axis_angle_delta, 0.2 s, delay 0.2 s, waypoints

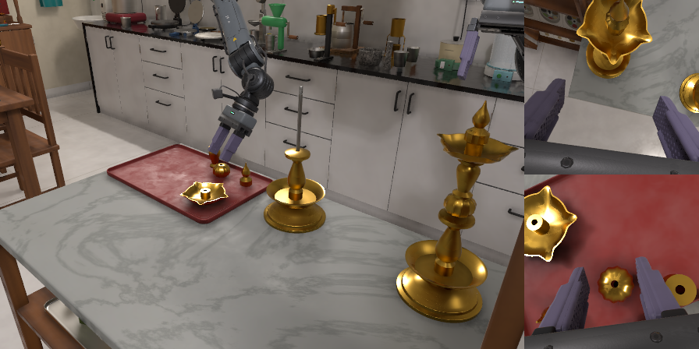R 462 -232 74, 57 -14 -81, -25 -97 0, 51. L 415 370 368, 41 4 -91, 8 -100 -1, 94. Base. Camera 1177 525 524, -68 -58 -44, -65 76 1

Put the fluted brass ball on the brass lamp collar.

right position: 0.0 0.1 -3.6; rotation: -0.38 0.25 0.89 0.3
left position: 0.0 0.0 0.0
base: 0.0 0.0 0.0
